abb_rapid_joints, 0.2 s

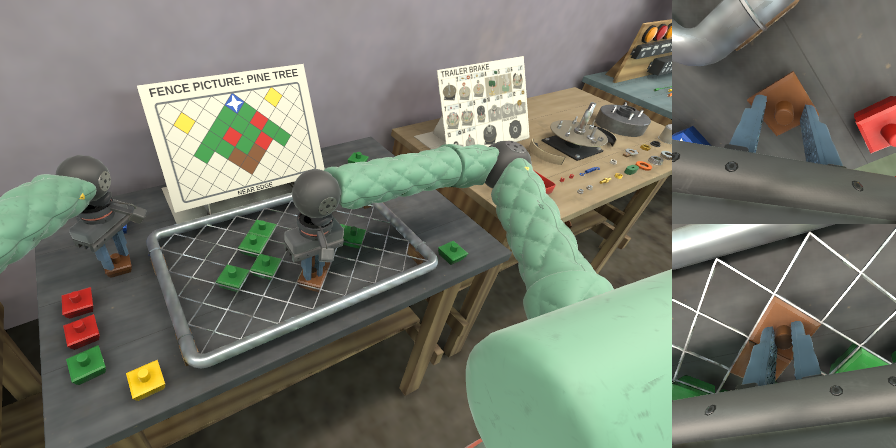R joints 92 50 -82 129 96 -96 92, 585 -156 59, 0 0 -100, 22 97 0, 16. L joints 107 30 -111 82 -74 80 -102, 906 141 37, 0 0 -100, -50 87 0, 36. Torso joints 471. Base. Camera 143 245 710, 53 -55 -65, -67 -73 7
T_ROB_R: MoveAbsJ [91.7,50.2,-82.5,128.9,95.9,-96.1,91.9], vmax, fine, tool0;
T_ROB_R: g_MoveTo 16.4;
T_ROB_L: MoveAbsJ [107.3,30.1,-111.5,82.3,-73.7,79.6,-102.0], vmax, fine, tool0;
T_ROB_L: g_MoveTo 36.2;
Set_torso [470.5];
Set_base [0.0,0.0,0.0];

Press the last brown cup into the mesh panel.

T_ROB_R: MoveAbsJ [91.8,50.1,-82.3,128.9,96.2,-96.3,92.0], vmax, fine, tool0;
T_ROB_R: g_MoveTo 0.3;
T_ROB_L: MoveAbsJ [107.4,30.3,-111.5,82.5,-73.7,79.6,-101.9], vmax, fine, tool0;
